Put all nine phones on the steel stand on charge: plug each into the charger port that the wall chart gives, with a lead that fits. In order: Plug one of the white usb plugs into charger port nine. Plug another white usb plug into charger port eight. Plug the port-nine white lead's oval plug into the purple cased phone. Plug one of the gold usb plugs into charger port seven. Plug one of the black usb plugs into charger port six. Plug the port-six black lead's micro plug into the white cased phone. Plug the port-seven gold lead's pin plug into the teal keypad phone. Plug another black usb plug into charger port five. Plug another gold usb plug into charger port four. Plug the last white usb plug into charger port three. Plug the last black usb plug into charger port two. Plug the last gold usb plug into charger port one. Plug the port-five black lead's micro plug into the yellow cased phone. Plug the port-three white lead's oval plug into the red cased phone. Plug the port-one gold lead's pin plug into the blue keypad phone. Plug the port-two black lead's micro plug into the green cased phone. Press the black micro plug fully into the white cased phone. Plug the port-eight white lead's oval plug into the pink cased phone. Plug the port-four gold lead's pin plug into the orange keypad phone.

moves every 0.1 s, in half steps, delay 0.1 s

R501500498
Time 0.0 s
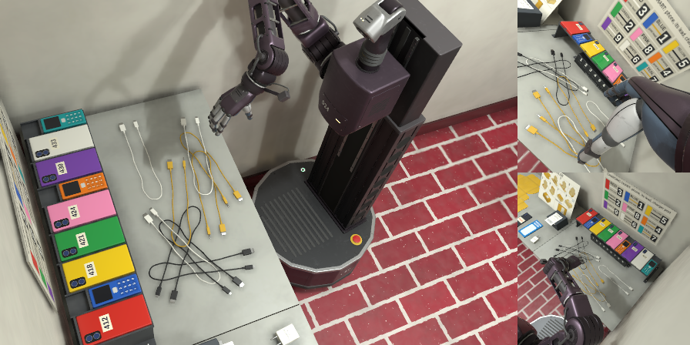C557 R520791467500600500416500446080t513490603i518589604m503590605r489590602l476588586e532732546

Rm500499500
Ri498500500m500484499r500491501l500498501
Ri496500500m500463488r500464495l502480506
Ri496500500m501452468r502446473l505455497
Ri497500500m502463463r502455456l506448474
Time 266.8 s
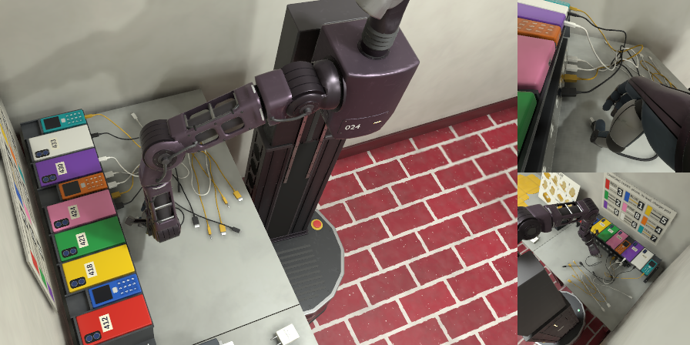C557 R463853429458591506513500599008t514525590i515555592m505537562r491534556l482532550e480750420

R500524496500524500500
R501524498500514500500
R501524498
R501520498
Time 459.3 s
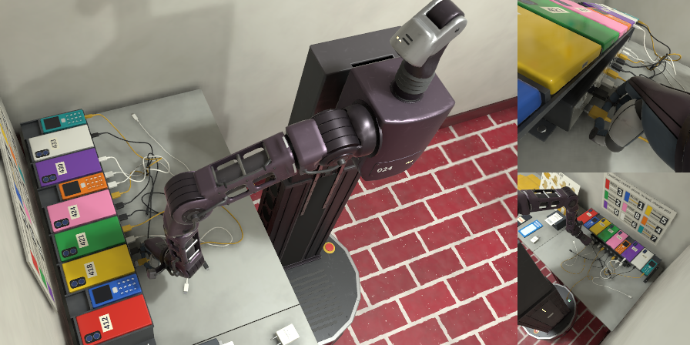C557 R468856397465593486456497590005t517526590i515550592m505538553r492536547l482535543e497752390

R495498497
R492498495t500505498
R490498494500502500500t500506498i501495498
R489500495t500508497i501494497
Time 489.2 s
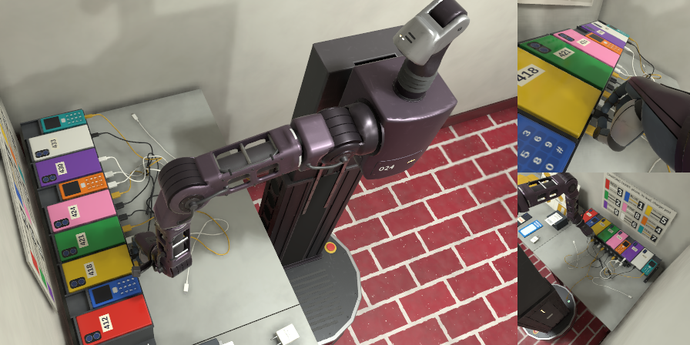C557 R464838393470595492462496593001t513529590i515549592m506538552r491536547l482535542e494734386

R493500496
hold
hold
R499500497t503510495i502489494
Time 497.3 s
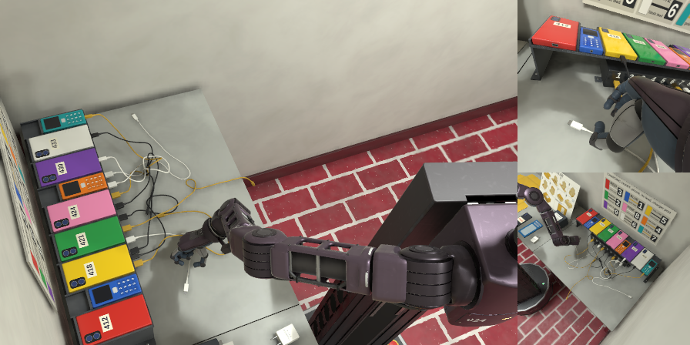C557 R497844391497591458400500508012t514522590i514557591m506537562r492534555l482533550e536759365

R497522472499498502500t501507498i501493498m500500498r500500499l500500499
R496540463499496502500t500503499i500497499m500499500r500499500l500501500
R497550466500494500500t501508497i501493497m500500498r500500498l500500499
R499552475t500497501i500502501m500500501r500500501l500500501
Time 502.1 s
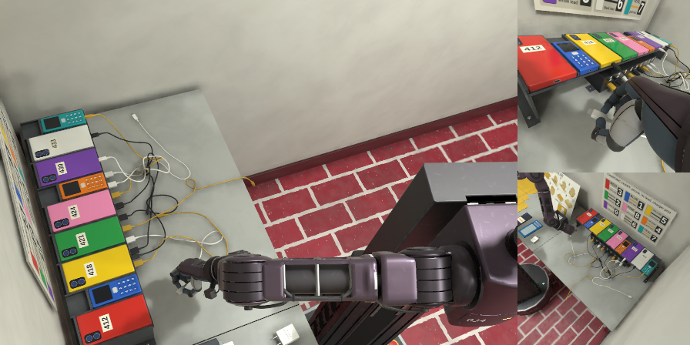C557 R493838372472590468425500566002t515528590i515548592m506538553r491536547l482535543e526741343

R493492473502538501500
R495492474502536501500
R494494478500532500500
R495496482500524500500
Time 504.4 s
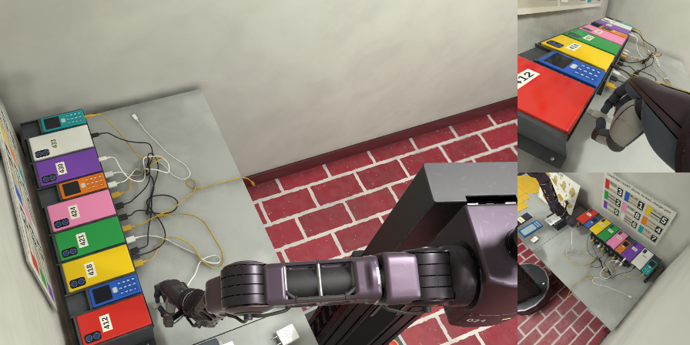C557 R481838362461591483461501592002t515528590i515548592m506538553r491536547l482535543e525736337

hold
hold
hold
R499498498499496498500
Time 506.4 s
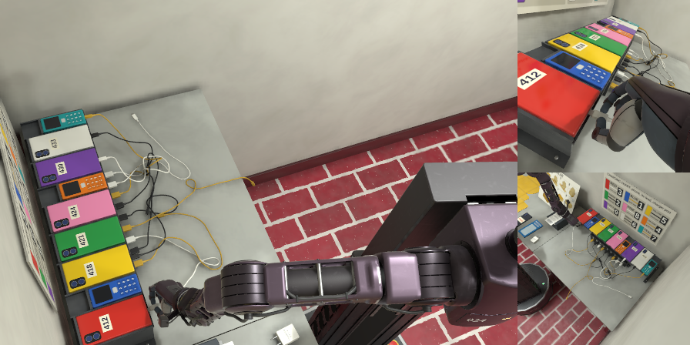C557 R479837361465592481458503591002t514528590i516548592m506538553r491536547l482535543e525735337

R492498492499502502500
R490498491499502502500
R489500489
R489500489500502500500
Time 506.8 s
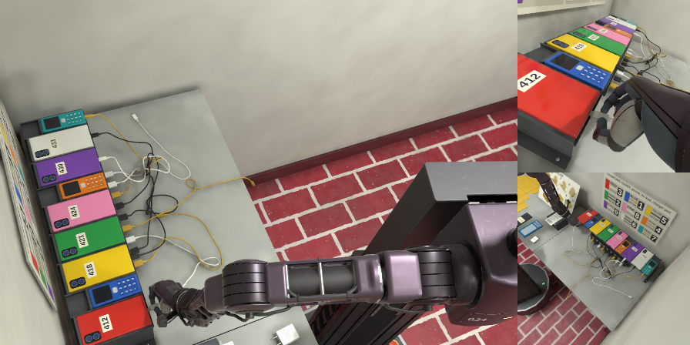C557 R478837361464591481460503592002t513528590i516548592m506538553r491536547l482535543e525735337

hold
hold
hold
hold
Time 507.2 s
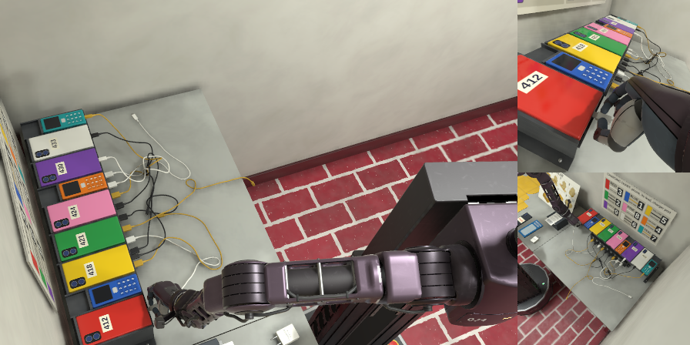C557 R477838360464591482461503592002t513529590i516548592m506538553r491536547l482535543e525736337

Rt507518489
hold
hold
R501498496t503510495i502490494
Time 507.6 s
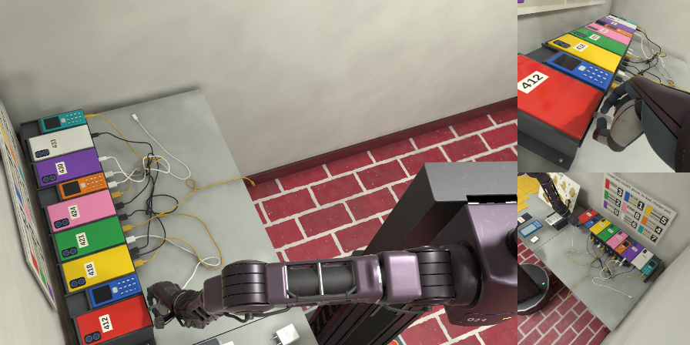C557 R477838360464591481461503592002t514528590i516548592m506538553r491536547l482535543e525736337

R503498497t499500500i500499500
R503496497t498498500i499502500
Rt498495500i496505500
R505498495t499495500i498505500
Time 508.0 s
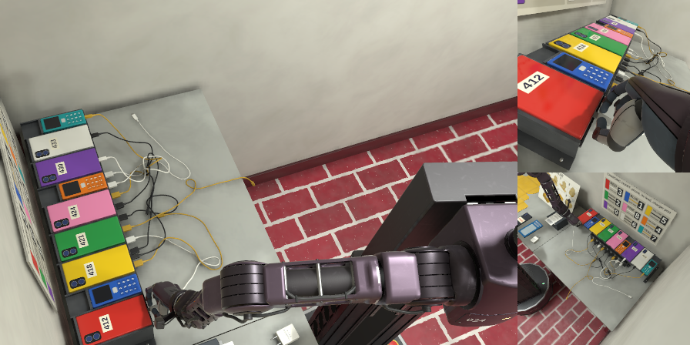C557 R477837360464591481461503592003t514528590i517549592m506538553r491536547l482535543e525735337

R506498500t500497500
R515500506501500502500i499503500m500499504r500499503l500500502
R522502510t501501500m500498506l500499503
R523504513503500505500m500498506r500498506l501498505
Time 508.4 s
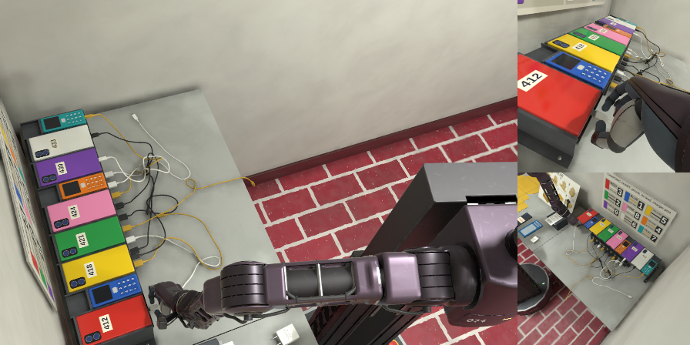C557 R479838360463591482460502592008t513524590i515554592m506537555r491535548l482535543e525735337

R522504512503500505500m500500505l500499502
R514502508t501500500m500501504r500500503l500500501
Rr500500502l500500501
hold
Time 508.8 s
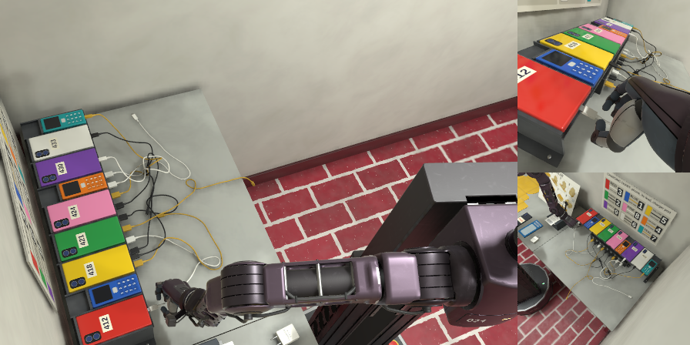C557 R482838362461591483460501592008t514525590i515555592m506537561r491534553l481533547e525736337

Rr500500502
Rl501500501
Rt500504500i500495500l501500502
hold
Ri500495500
Rt500502500i501495500l500500501
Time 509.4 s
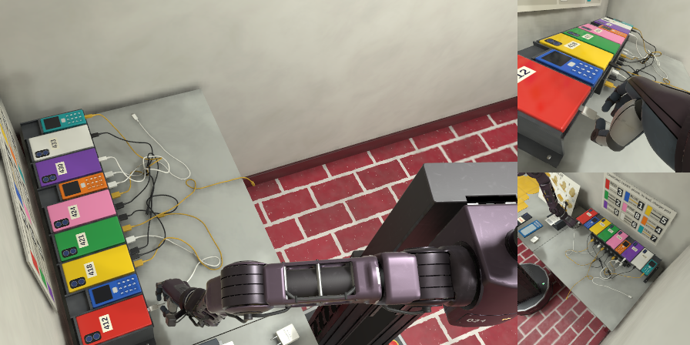C557 R482838362461591483461501592004t515527590i515551592m506537562r491534555l482533549e525736337

Ri501495500
Rt500496500i501495499
Rt500499500i500499499
Rt500502499i500497498l500500499
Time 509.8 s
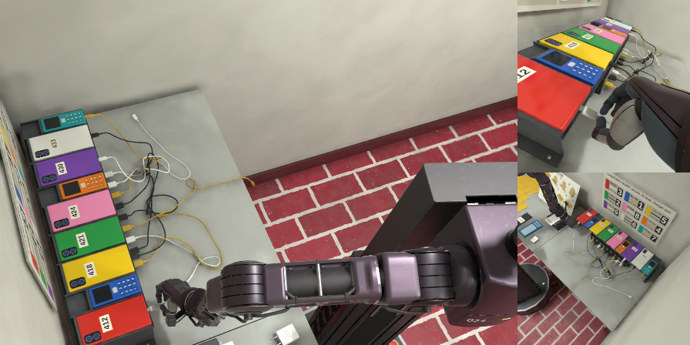C557 R482838362461591483461501592000t515529590i516546592m506537562r491534555l482533550e525736337

Rt500504500i500497500l501500500
Rt500505500
Rt500504501
Rt500504500
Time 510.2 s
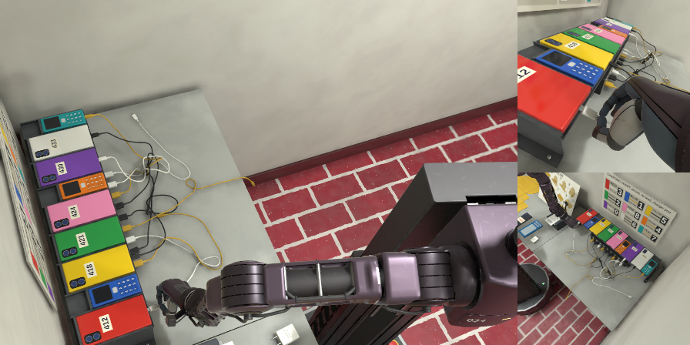C557 R482838362461591483461501592000t515531590i516543591m506537562r491534555l482533550e525736337

R501498498t500504500
R497498495502500501500t500501499
R496498493t501502498i501497498m500500499r500500499l500500499
R496498493m500500497r500500497l500500498
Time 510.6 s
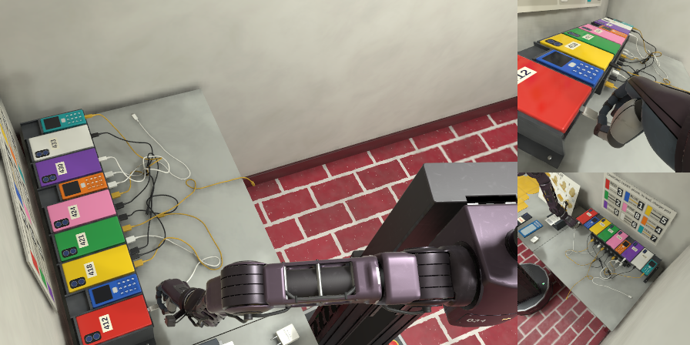C557 R481838362461591483461500592000t514533591i516543592m506537562r491534555l483533550e525736337

R495498495t500502499
R495498495m500500497l500500498
R495498495r500500498
R497498495l500501499
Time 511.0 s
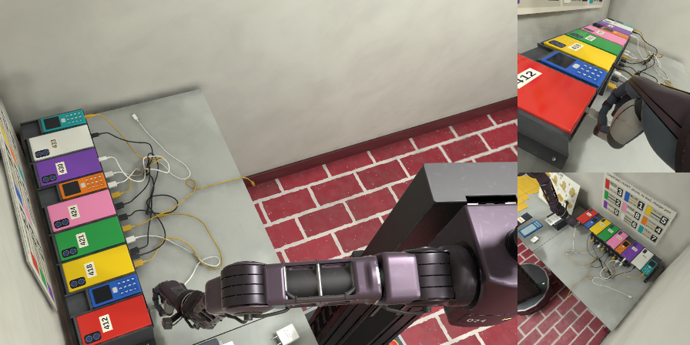C557 R480838361461591484461500592000t515533590i517542591m506537559r491534553l482533548e525736337

R499498498l500501499
R501498498r500501499
R501498498
Rm500500499
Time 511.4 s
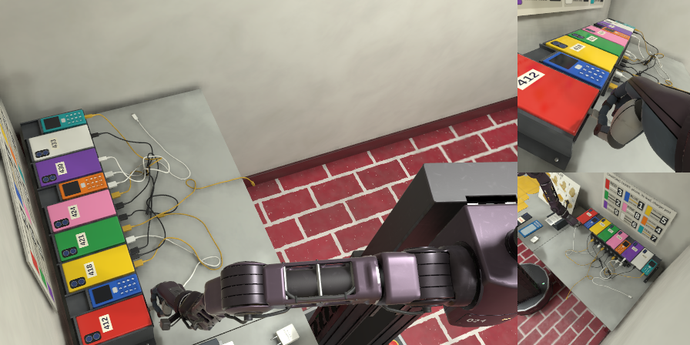C557 R479838361461591484461500592000t514533590i517542591m506537558r491534551l482534546e525736337

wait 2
Ri500499499
Rt500498500i499504500m500500502r500500502l500500501
Rt500494500i499509500m499500504l501499503
Rt500493500i498510500m499500505r500500503l500499503
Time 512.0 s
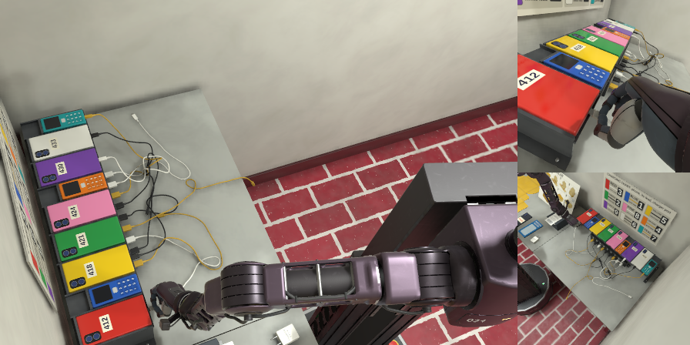C557 R479838360461591483461500592000t514533590i516543591m506537557r492535551l482534546e525736337

hold
Rl500500501
Rr500500501
hold
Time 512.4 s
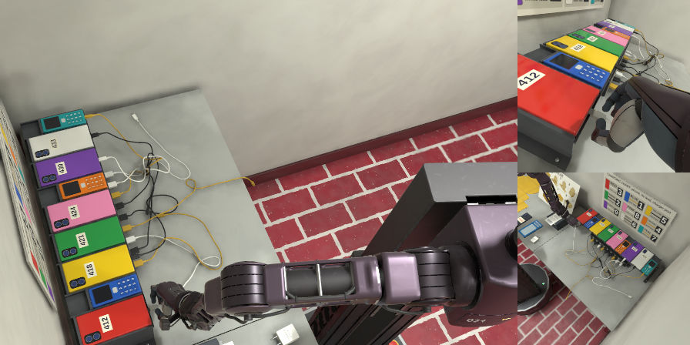C557 R479838360461591484461500592006t514526590i515553591m505537562r492535555l482533550e525736337

Rr500499501
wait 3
R506496500
R510494503
R517490507
R525486509
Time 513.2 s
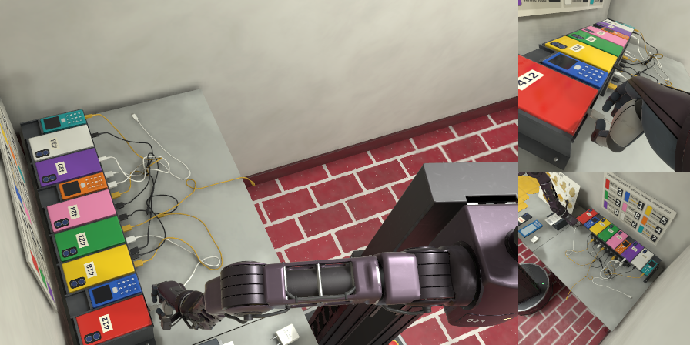C557 R480838361461591483461500592006t514526590i515553591m505537562r492534555l482533550e525736337

R537478515
R550470520
R552468521
R543472518
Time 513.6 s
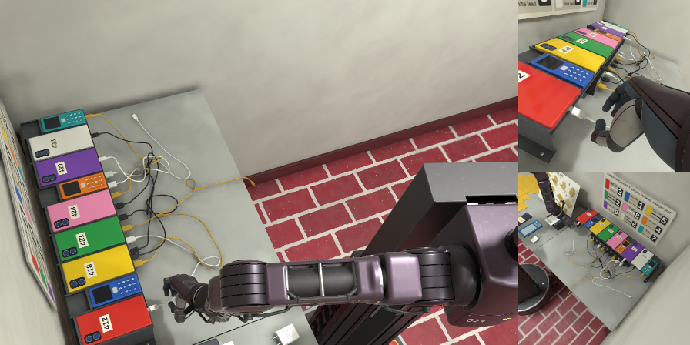C557 R488833364461591483460500592006t514526590i515553591m505537562r492534555l482533550e524731336

R528482512
hold
hold
hold
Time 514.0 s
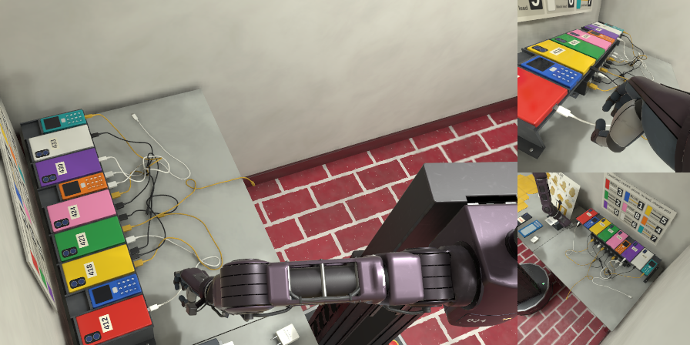C557 R492830367461591483460500592006t514526590i515553591m505537562r492534555l482533550e524728335

R502498499
R501498498
R491502495
R480508490
R469518485
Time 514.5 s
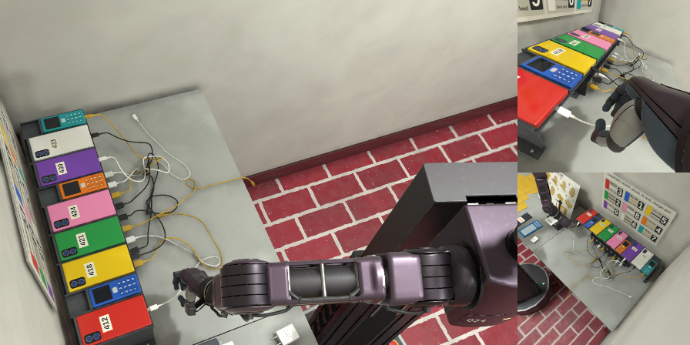C557 R491830366461591484461500592006t514526590i515553591m505537562r492534555l482533550e524728335

R464524482
R471528484
R480528488
R488524492
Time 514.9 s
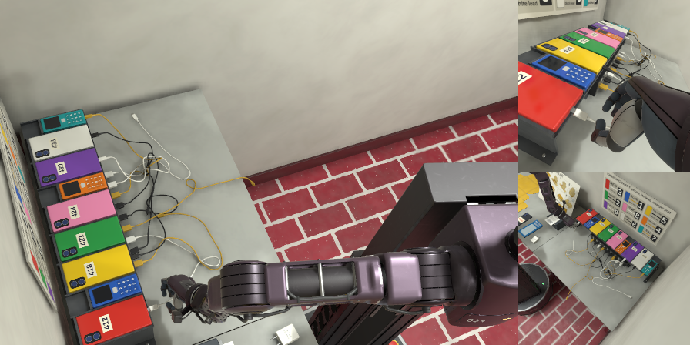C557 R485835363461591483461500592006t514526590i515553591m505537562r492534555l482533550e524733336

R495518496
R499508498
hold
hold
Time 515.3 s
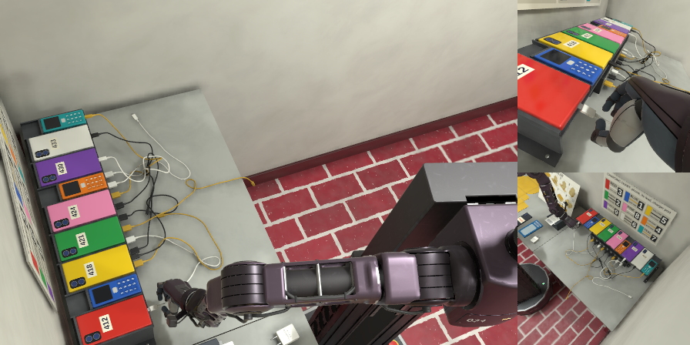C557 R482839363461591484461500592006t514526590i515553591m505537562r492534555l482533550e525737338

hold
R502500499t500504500i500495500
R502502499
Rt500504500
Rt500503500i500495500
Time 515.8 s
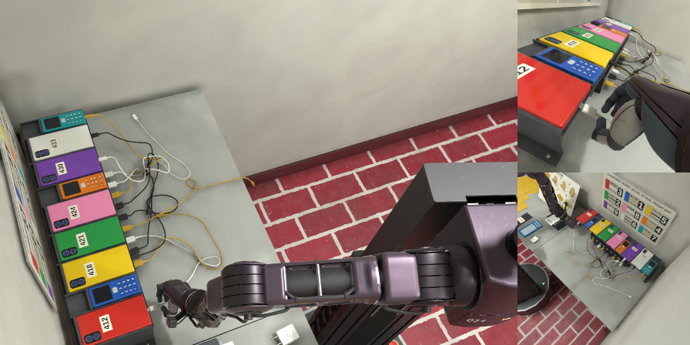C557 R482840362461591484460500592001t514529590i515549592m505537562r492534555l482533550e525737338

R501496498i500495500
R497496497498498499500t500502500
R495494495t500503500i500496499
R495494495t500504500i500497499
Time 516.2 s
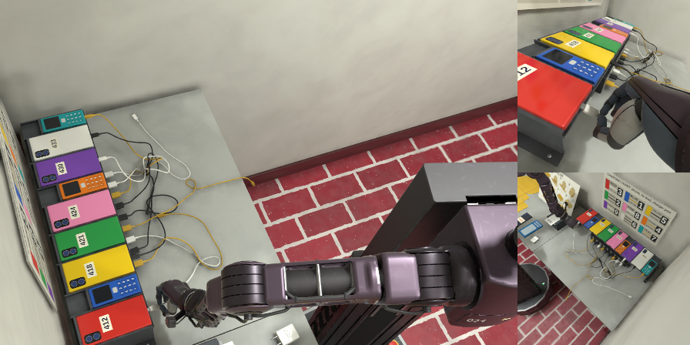C557 R482839362461591482460501592000t514531590i516545592m505537562r492534555l482533550e525737338

R495496495t500504500
R495498495t500504500i500498500
R497498495t501502499i501497499
R497498495t501502498m500500498r500500498l500500499
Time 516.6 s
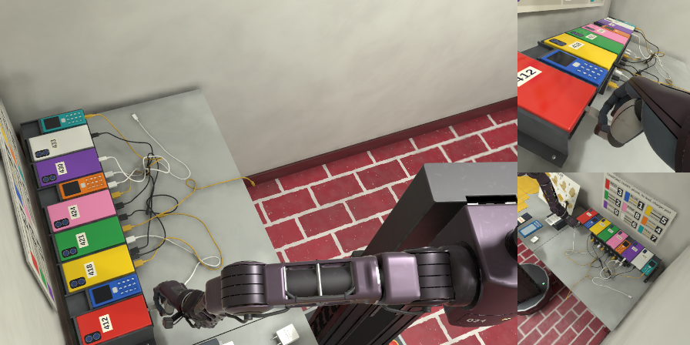C557 R480839361462591482460501592000t514535591i516544592m505537562r492534555l482533550e525737337

R497498497i501496498m500500497l500500498
R497498497r500500497
Rm500500497l501500498
Rr500501498
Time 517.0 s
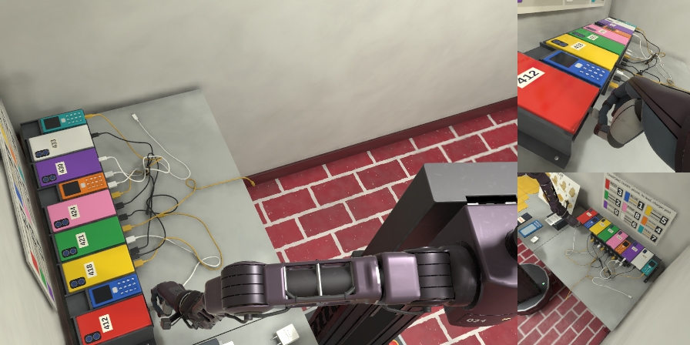C557 R479839361462591482460501592000t515534590i517543592m505537559r492534553l482533548e525737337

hold
hold
hold
R504496499t500499499i500502499m500500501
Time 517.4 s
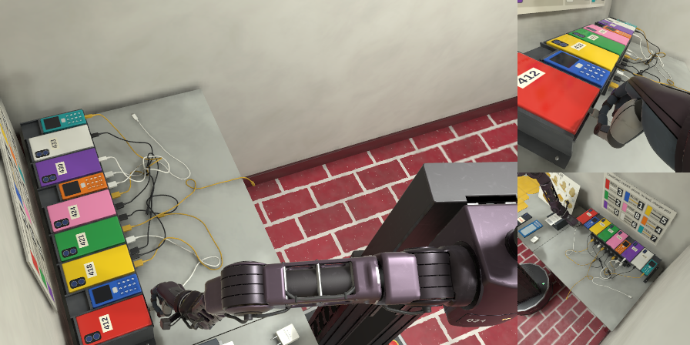C557 R479839361462591482460501592000t515534590i516543592m505537558r492535551l482533547e525737337

Rt500493500i499509500m500500502r500500502l500500501
R504494499t500489501i499513500m500500504l500499502
R504494499t500491501i498511501m500500504
R504494501r500500502
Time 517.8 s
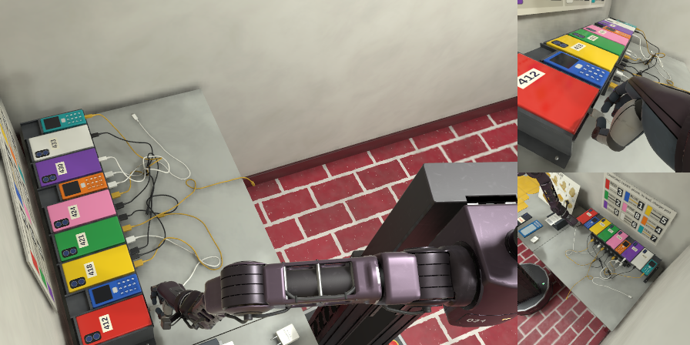C557 R479838360461591482460501592005t515526590i516552591m505537560r492535553l482533548e525736337

R504494501i499502500l500500501
R504496499
R504498499r500499501
Rl500500501
hold
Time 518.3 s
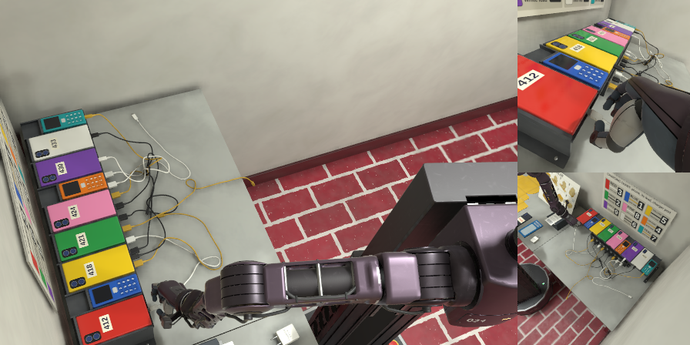C557 R480837361461591482460501592010t515523591i515556592m505537562r492534555l482532549e525735337

hold
R502502501502502501500t500502499i500498499
R502506501t500505498i500495498m500500498r500500498l501501498
R502510501t500502499i500498499m500499500r500501500l500501500
R502508501t500504499i500496499m500500499r500501499l500501499
